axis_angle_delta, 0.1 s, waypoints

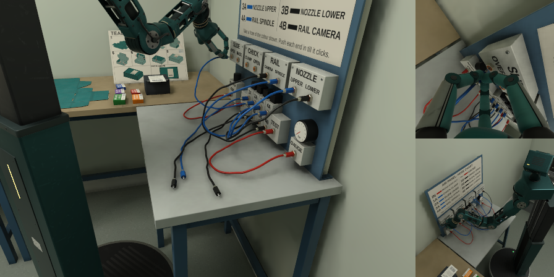R 650 -79 235, 53 -44 -73, -27 -90 35, 0, tips 0 -11 151, 1 0 146, -10 6 152. Base. Camera -360 -697 444, 73 50 -46, 57 -82 2

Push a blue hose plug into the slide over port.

position: 0.4 -0.4 0.0; rotation: 0.37 0.17 -0.91 0.6; gripper: 1.4; thumb: 0.0 1.9 -1.1; index: -1.5 -0.9 -1.3; middle: 2.8 -1.6 -2.3
base: 0.0 0.0 0.0
